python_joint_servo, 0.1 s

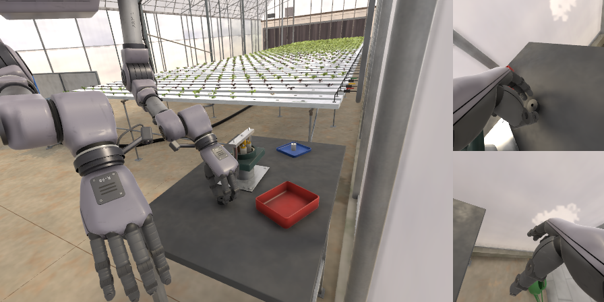R joints 29 -15 54 160 48 -168, 623 -6 134, 0 0 -100, 100 0 0, 96, tips 15 -12 123, 26 105 124, 5 106 125, -16 106 122, -40 102 103. L joints -5 -6 79 -15 -38 15, 437 241 28, 0 -1 -100, -99 -15 0, 34, tips 14 -23 124, 23 -72 126, 5 -71 125, -11 -40 61, -27 -38 55. Torso joints 700. Camera 928 -34 412, -77 48 -41, 56 83 -8
right.servo_j([0.509, -0.259, 0.945, 2.792, 0.835, -2.938])
right.gripper.move(0.096)
right.move_thumb(0.015, -0.012, 0.123)
right.move_index(0.026, 0.105, 0.124)
right.move_middle(0.005, 0.106, 0.125)
right.move_ring(-0.016, 0.106, 0.122)
right.move_little(-0.040, 0.102, 0.103)
left.servo_j([-0.090, -0.102, 1.377, -0.267, -0.657, 0.269])
left.gripper.move(0.034)
left.move_thumb(0.014, -0.023, 0.124)
left.move_index(0.023, -0.072, 0.126)
left.move_middle(0.005, -0.071, 0.125)
left.move_ring(-0.011, -0.040, 0.061)
left.move_little(-0.027, -0.038, 0.055)
torso.move(0.700)

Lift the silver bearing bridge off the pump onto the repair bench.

left.servo_j([-0.112, -0.114, 1.492, -0.275, -0.752, 0.258])
left.gripper.move(0.035)
left.move_thumb(0.014, -0.022, 0.124)
left.move_middle(0.005, -0.072, 0.126)
left.move_ring(-0.011, -0.040, 0.066)
left.move_little(-0.028, -0.037, 0.059)
